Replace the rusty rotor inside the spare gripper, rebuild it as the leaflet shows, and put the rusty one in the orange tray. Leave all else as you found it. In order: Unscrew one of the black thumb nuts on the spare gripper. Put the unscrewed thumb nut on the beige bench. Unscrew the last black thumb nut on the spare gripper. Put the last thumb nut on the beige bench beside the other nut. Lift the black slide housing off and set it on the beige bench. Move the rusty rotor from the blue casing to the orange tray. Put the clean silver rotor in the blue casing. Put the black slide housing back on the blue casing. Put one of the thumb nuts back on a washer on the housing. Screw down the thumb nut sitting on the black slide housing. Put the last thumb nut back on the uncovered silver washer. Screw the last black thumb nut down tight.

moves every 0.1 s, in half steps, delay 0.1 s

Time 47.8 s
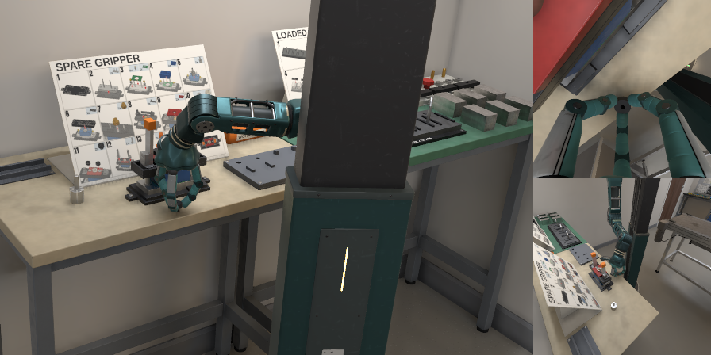C525 R467701634500600500578500438020t500483652i516509652m484509652e546640636

R500502500i486493493m514495494
Ri486492493m514495494
Rm514495494
Ri486493493m514495494
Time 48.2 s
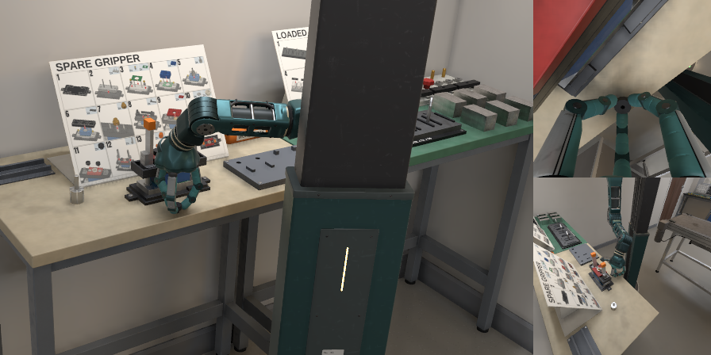C525 R467702634500600500578500438019t500483652i516509652m484509652e546640636

Ri486493493m514495494
R500500500i486493493m514496494
Ri486493493m514496494
Ri486492493m514496494
Rm514496494
R500500500m514496494
Rm514496494
Rm514496493
Rm514496493
Rt500509496i486493493m513496494
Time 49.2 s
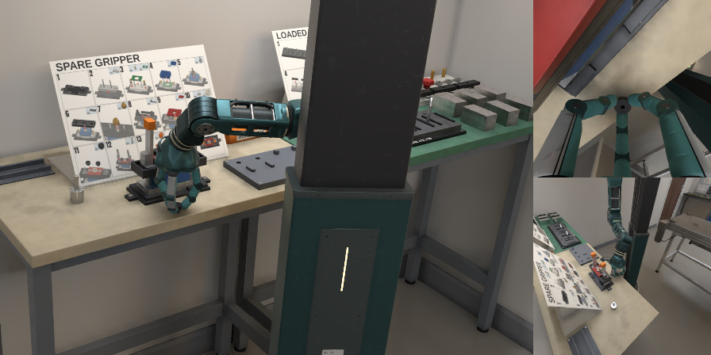C525 R467702634500600500578500438020t500483652i516509652m484509652e546640636

Rt500504498i493496497m506498498
Rt500499500i500500501m500500501
Ri501501500m499500500
Rt500499500i501501500m499501500
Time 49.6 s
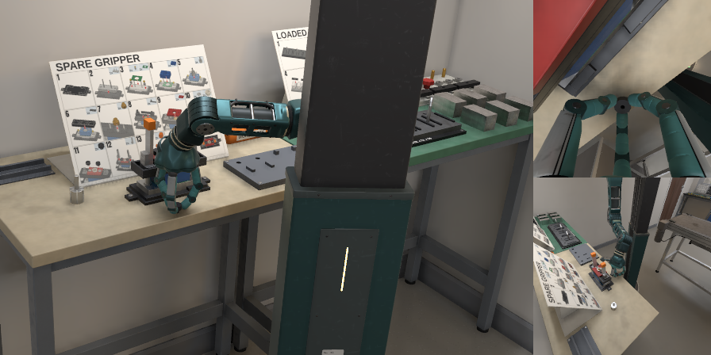C525 R467702634500600500578500438021t500482652i517510653m484509652e546640636

Rt500498500i502501499m498501499
Rt500497500i503502500m497502500
Rt500490500i508505500m492505500
Rt500486500i512507500m488507500
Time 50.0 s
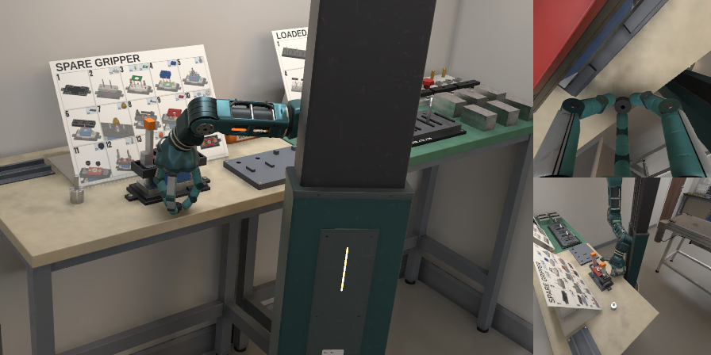C525 R467702634500600500578500438031t500477652i521512653m480512652e546640636

Rt500487500m489506500
Ri507504500
hold
hold
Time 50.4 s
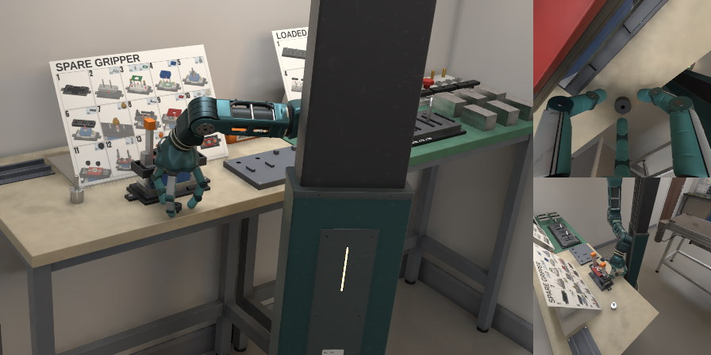C525 R467702634500600500578500438054t500465652i531518653m470518652e546640636

R500490500
R500476500
R501454503
R501432503
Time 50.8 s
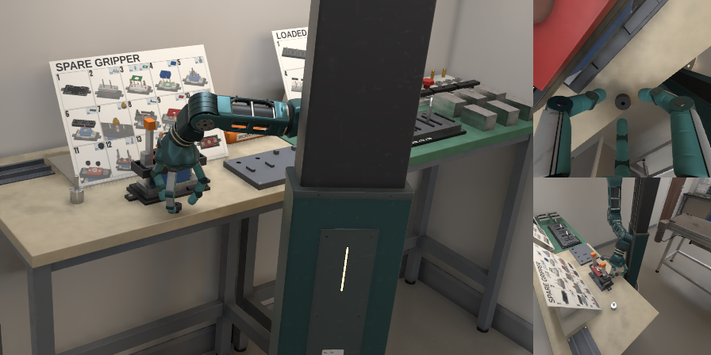C525 R467698634500600500578500438055t500464652i531518653m469518652e546640636

R501428507500510500500
R499436515499522497500
R496444521499530497500
R495450522500536500500
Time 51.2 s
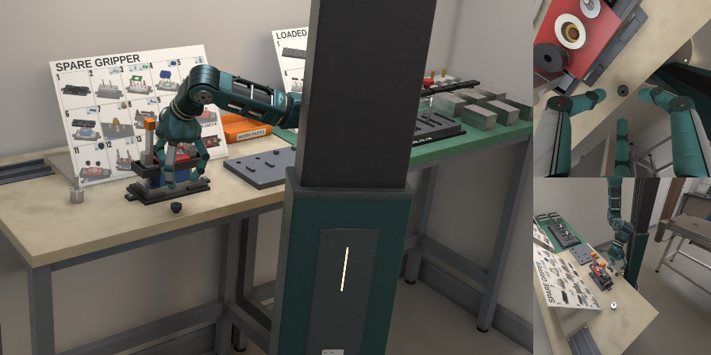C525 R467684637500600500571500430055t500464652i531518653m469518652e544640636

R493460526500536500500
R490466528501534498500
R480476535501532498500
R465484541501530498500
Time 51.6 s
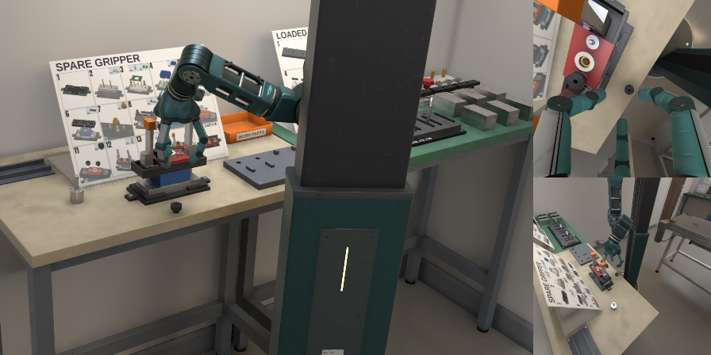C525 R465675642500600500551500414056t500464652i531518653m469518652e537639635

R455490539501524498500
R451496533500516500500
R459504522502510501500
R477508510
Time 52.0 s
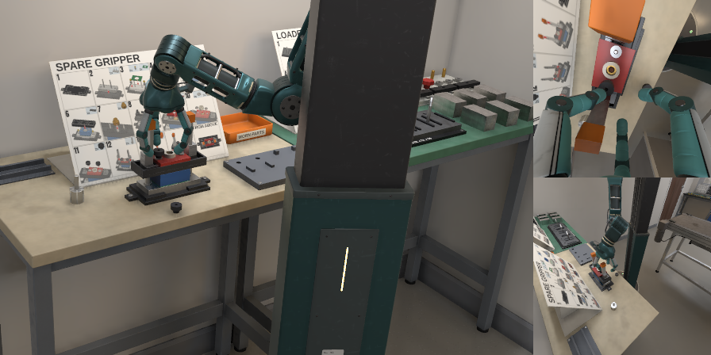C525 R456674650500600499536499407056t500464652i531518653m469518652e526637636

R491506504
hold
hold
hold
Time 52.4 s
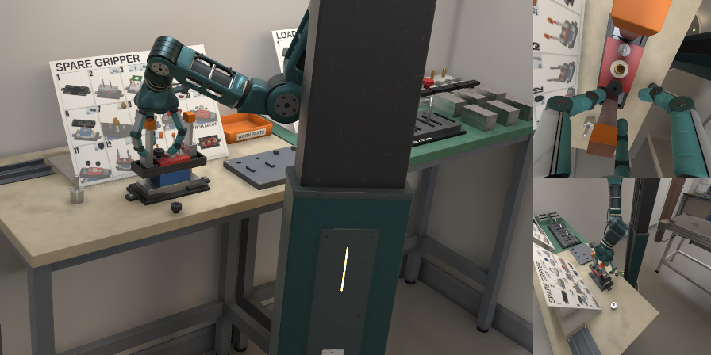C525 R454675651500600500535500406056t500464652i531518653m469518652e523636636

hold
R528502494
R553504489
R543510491
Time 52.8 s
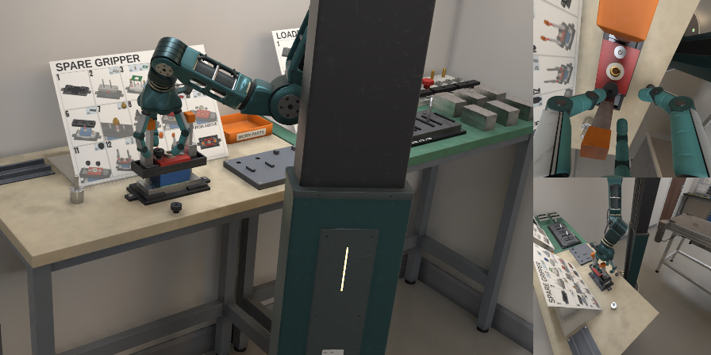C525 R457675650500600500535500406056t500464652i531518653m469518652e525637636

R517516498500502500500
R494514508
R484512514t500499501
R475510509
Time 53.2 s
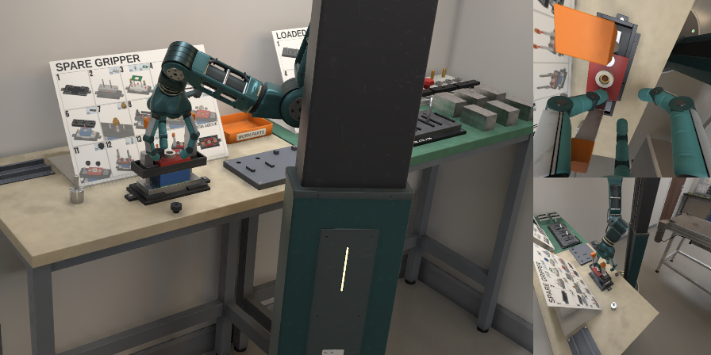C525 R460676651499600501535502406053t500468651i531518653m469518652e530638636

R469508499t500493503
R472508488t500491503
R482508479t500490503
R489500483t500491503
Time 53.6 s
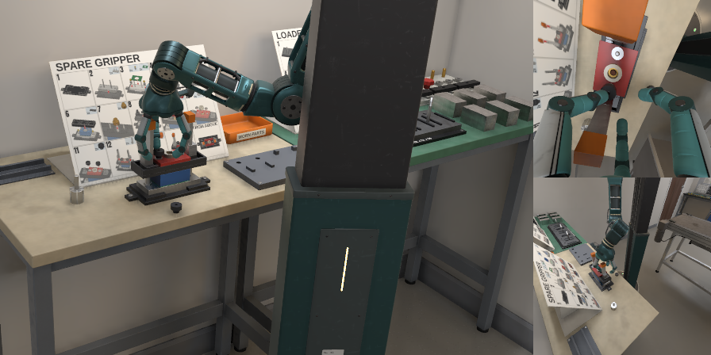C525 R456676650500600502534502406054t500466651i531518653m469518652e525637636

R493492492t500493502
R503490506
R519494515t500502499
R531500509t500504499
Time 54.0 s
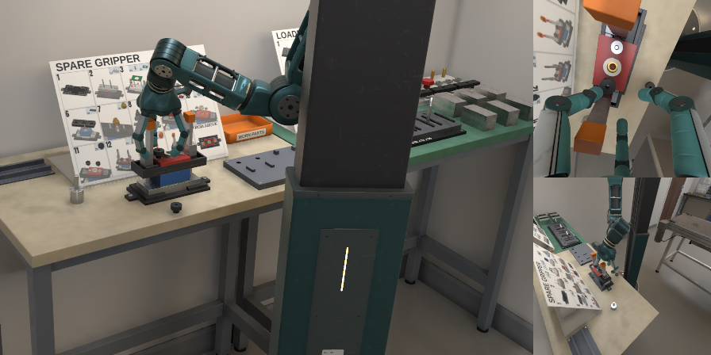C525 R456675649500600501535501406059t500459654i531518653m469518652e525637636

R531504501t500505499
R520510497
R505516498
R490514506
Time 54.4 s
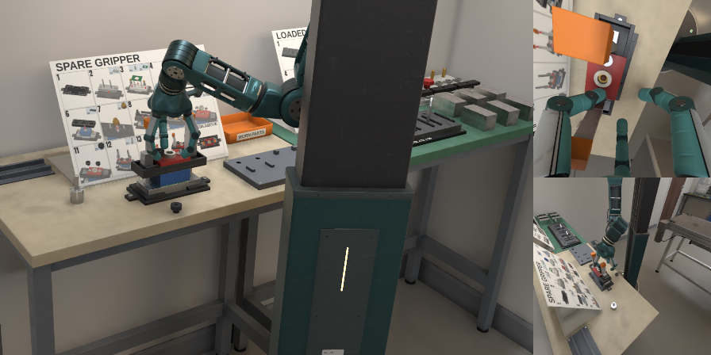C525 R461676650499600501535501406056t500464652i531518653m469518652e530638636

R483512511
R473510508
R467510499t500494502
R472508485t500493502
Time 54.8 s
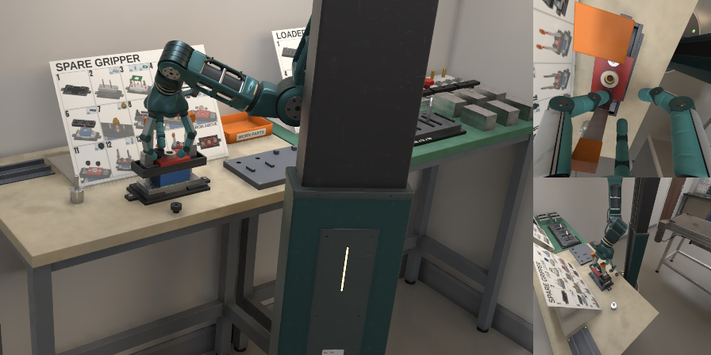C525 R458676652500600502534502406052t500469651i531518653m469518652e528637636

R480508478t500492503
R489498483t500493503
R496490491t500494502
R506490505t500496501
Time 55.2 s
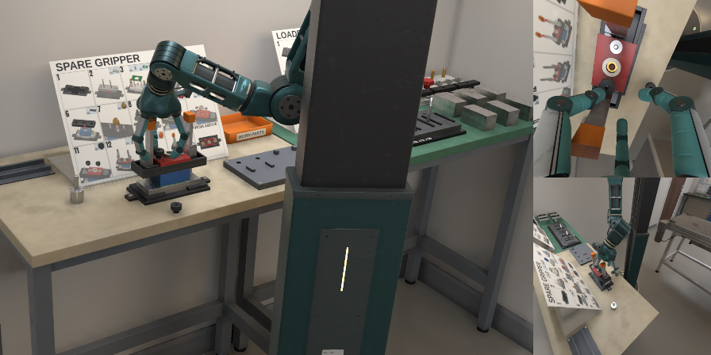C525 R455676648500600501534501406057t500462653i531518653m469518652e524637635

R519494515t500502499
R531500509
R531504501t500504499
R520512497
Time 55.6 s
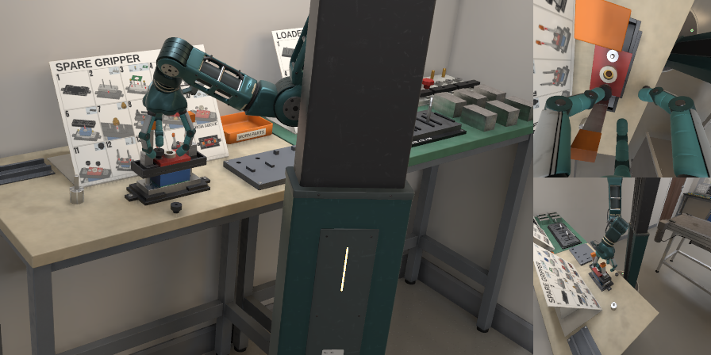C525 R459675650500600500535500406057t500462653i531518653m469518652e527637636

R505516498
R490514506
R482512513
R473510508
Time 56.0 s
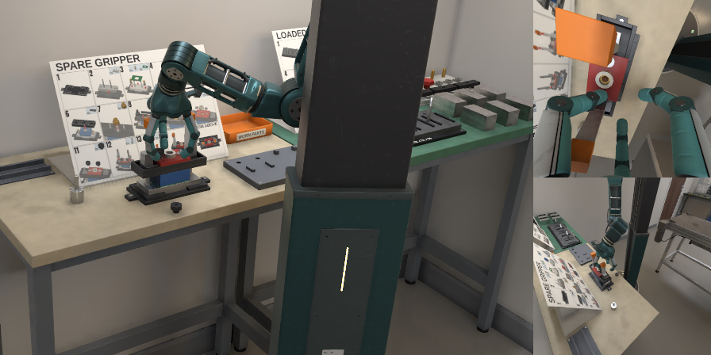C525 R460676651500600502534502406053t500468651i531518653m469518652e529638636

R470508498t500494502
R472508485t500493502
R480508478t500492503
R489498483
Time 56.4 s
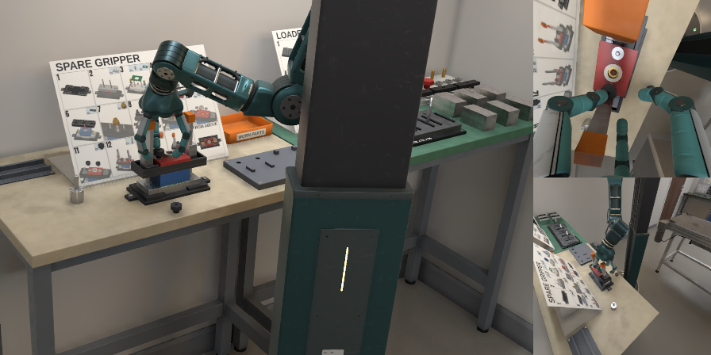C525 R456676650500600502534502406054t500466651i531518653m469518652e525637636

R493490492t500494502
R491490509t500497501
R490494520t500502499
R494498515t500503499
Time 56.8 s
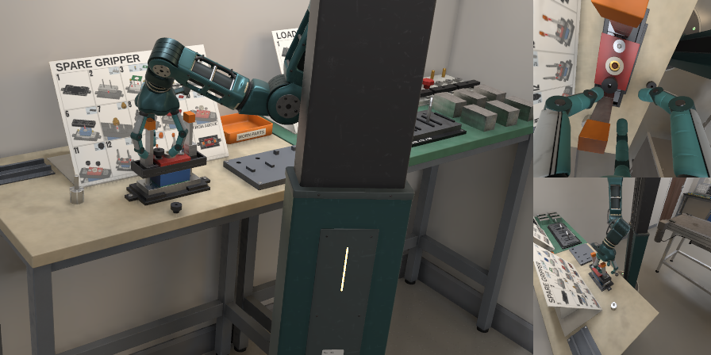C525 R454675650500600501535501406058t500460653i531518653m469518652e523636636

Rt500503499
hold
Rt500501500
hold
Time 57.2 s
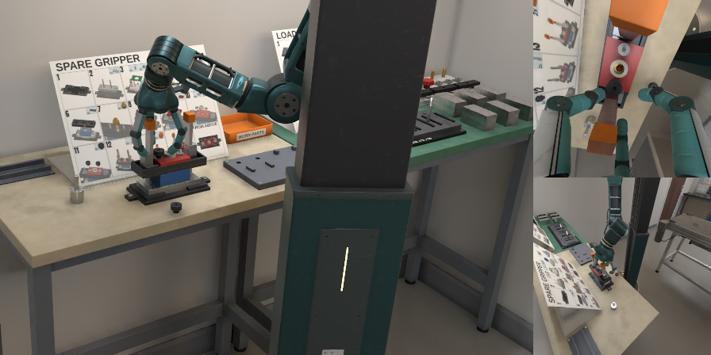C525 R454674651500600500535500406056t500463653i531518653m469518652e523636636

hold
R530502495
R555506490
R542512493
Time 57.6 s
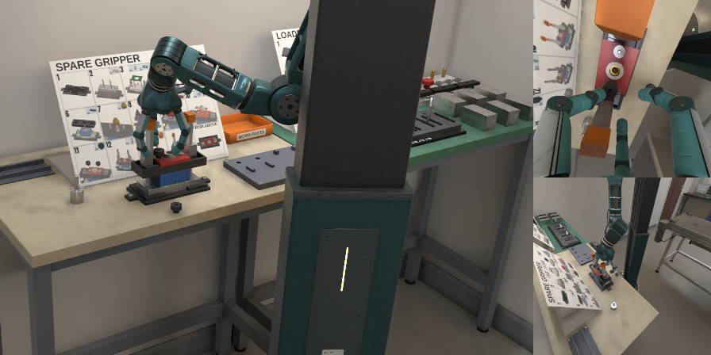C525 R457675650500600500535500406056t500463653i531518653m469518652e525637636

R514516498
R494514508
R484512514
R475510509
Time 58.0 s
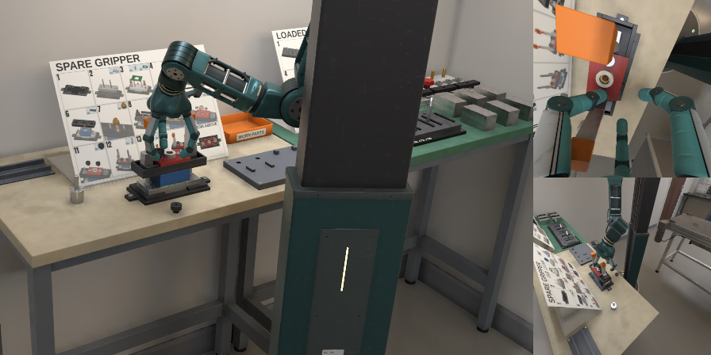C525 R460676651499600501534502406053t500468651i531518653m469518652e529638636

R470510498t500495502
R473510486t500493502
R482508479t500493503
R487500482t500493503
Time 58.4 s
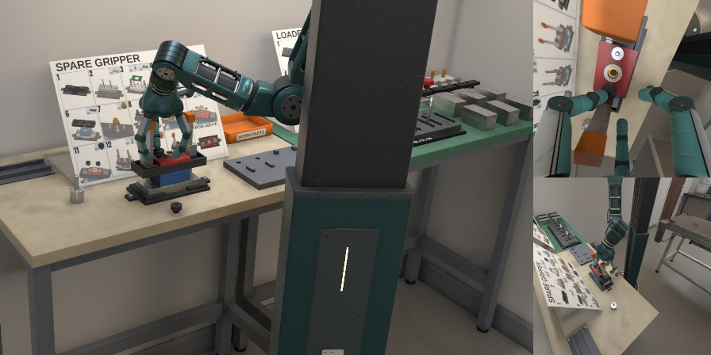C525 R456676650500600502534502406055t500465652i531518653m469518652e525637636

R493490492t500494502
R506492505
R519496515t500501499
R531500509t500503499
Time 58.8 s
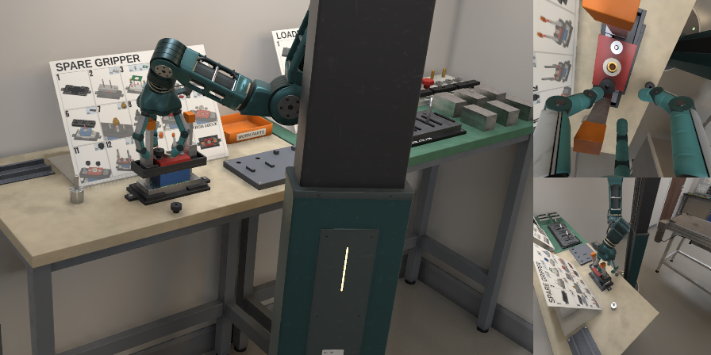C525 R456675649500600501535501406059t500460654i531518653m469518652e525637636

R531502501t500504499
R520510497
R503516499
R490514506
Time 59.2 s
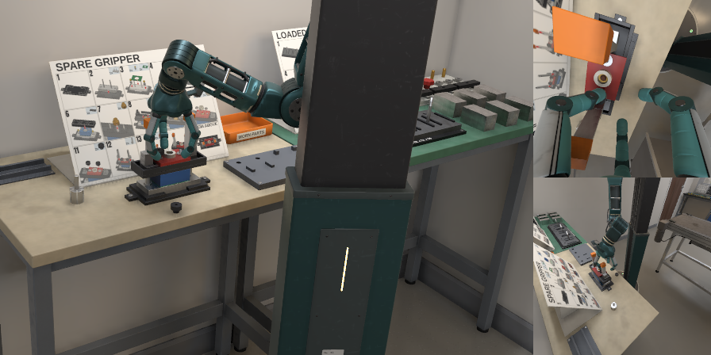C525 R461676650500600501535501406056t500464652i531518653m469518652e530638636

R483512511
R474510507t500497501
R468510497t500494502
R472510485t500493503
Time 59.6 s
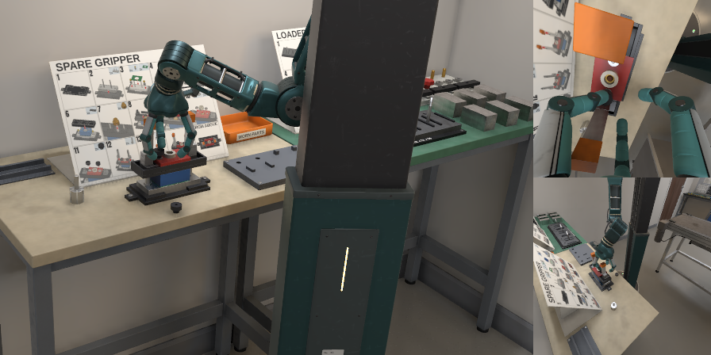C525 R458676651500600502534502406053t500468651i531518653m469518652e528637636

R480508478t500493503
R489498483t500493503
R495492493t500494502
R505492507
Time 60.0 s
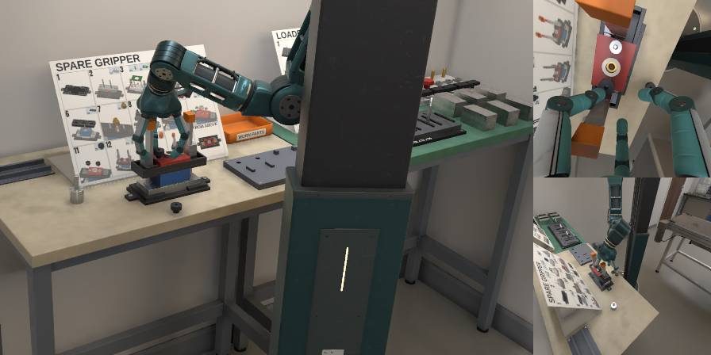C525 R455675648500600501534501406058t500461654i531518653m469518652e524637635

R519494515t500502499
R531500509t500503499
R532502499t500503499
R521510495
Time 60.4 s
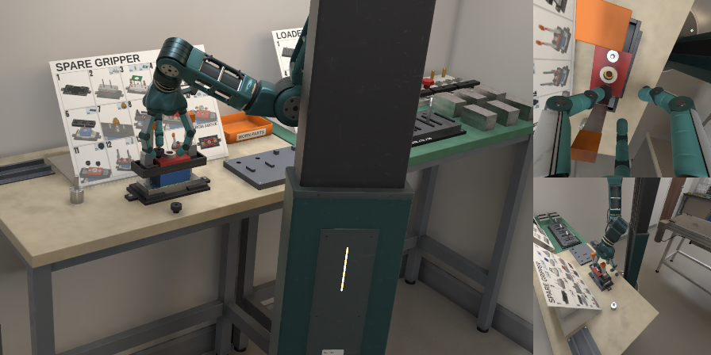C525 R459675650500600500535500406057t500462653i531518653m469518652e527637636

R503516499t500501500
R489514508
R482512513
R473510508
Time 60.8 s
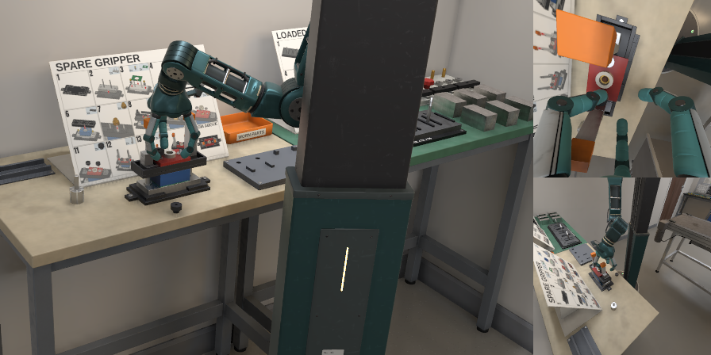C525 R460676651499600501534502406053t500467651i531518653m469518652e530638636

R468510497t500495502
R472510485t500493502
R481508476
R490500481t500493502
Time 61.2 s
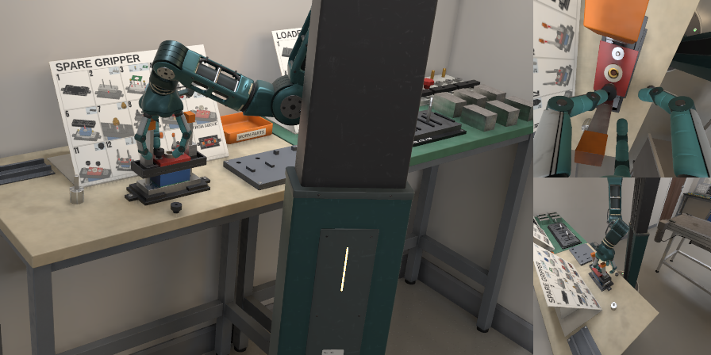C525 R456676650500600502534502406055t500465652i531518653m469518652e525637636

R493490492t500495502
R491490509
R490494520t500501500
R494498515t500503499
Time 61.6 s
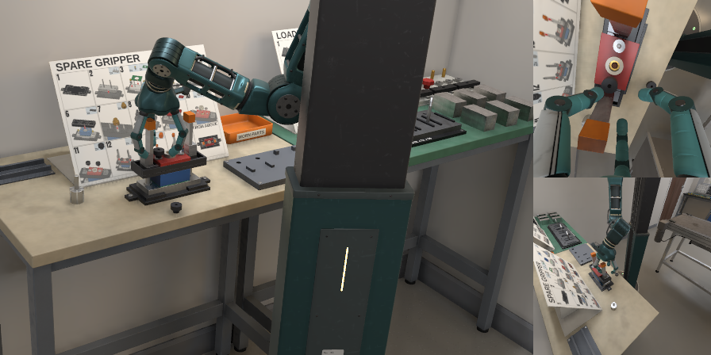C525 R454675650500600501535501406058t500460653i531518653m469518652e524636636

hold
R500500500t500502499
hold
Rt500501500
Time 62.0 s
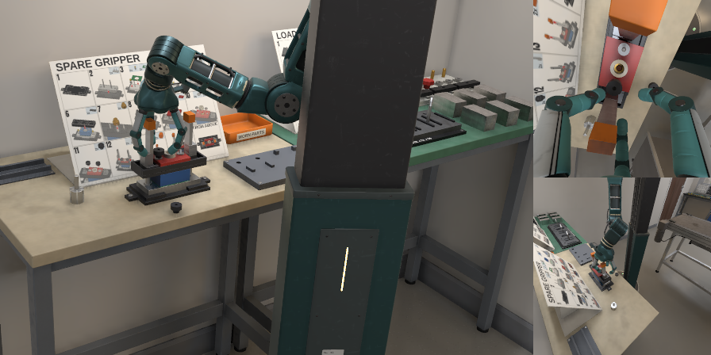C525 R454674651500600500535500406056t500463652i531518653m469518652e523636636

hold
R517502498
R544504494
R548508491
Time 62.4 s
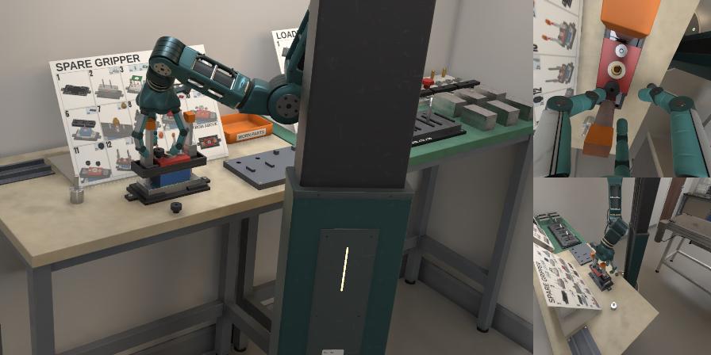C525 R456675651500600500535500406056t500464652i531518653m469518652e524636636

R528514494
R503516504
R489514512
R480512512
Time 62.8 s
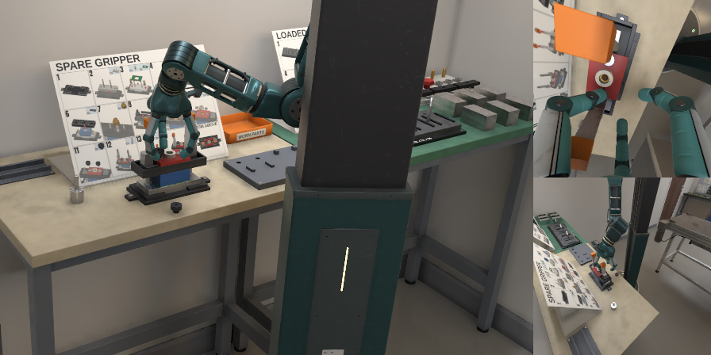C525 R460676651499600502535502406053t500468651i531518653m469518652e529638636

R471510503t500495502
R471510491t500493503
R476510481t500492503
R483506480496498498500t500492503
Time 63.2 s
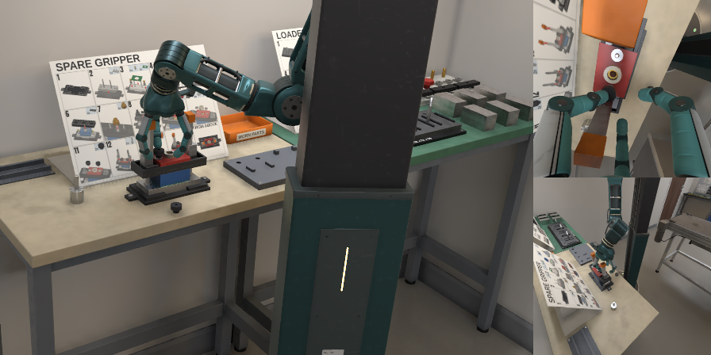C525 R456676650500600502534502406054t500467651i531518653m469518652e525637636

R489496487t500492503
R498492499
R511494513t500498500
R527498514t500503499
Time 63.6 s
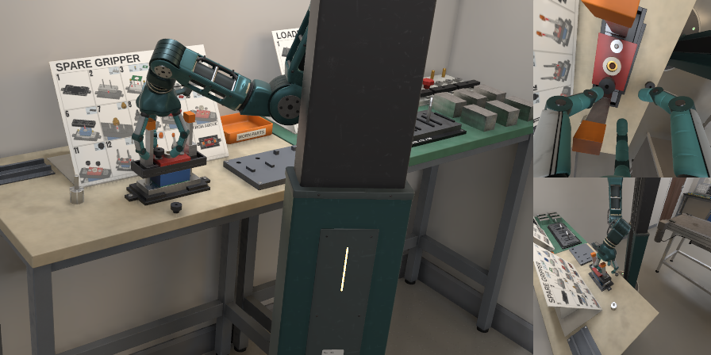C525 R455675649500600501535501406059t500459654i531518653m469518652e524637635

R534500504t500504498
R527506496
R512516495
R496516503
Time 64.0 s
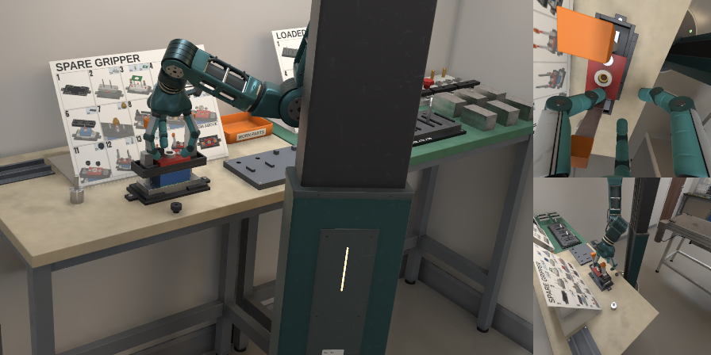C525 R461676650500600500535500406056t500463652i531518653m469518652e530638636

R486512510t500500501
R477512510
R470510505
R471510491t500493503
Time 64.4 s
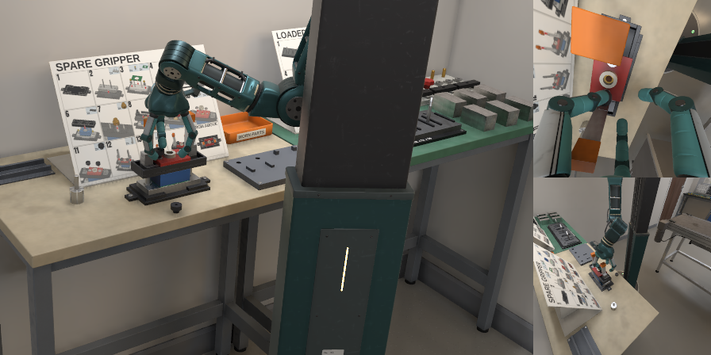C525 R459676652500600501534501406052t500469650i531518653m469518652e528637636

R474510480t500492503
R482506477t500492503
R490496486t500493503
R500492500
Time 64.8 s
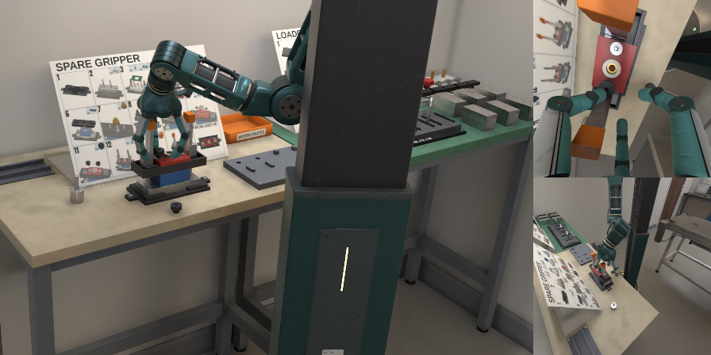C525 R455675648500600501534501406057t500462653i531518653m469518652e524636635

R511494513
R525498513t500503499
R532502503t500504498
R529506497
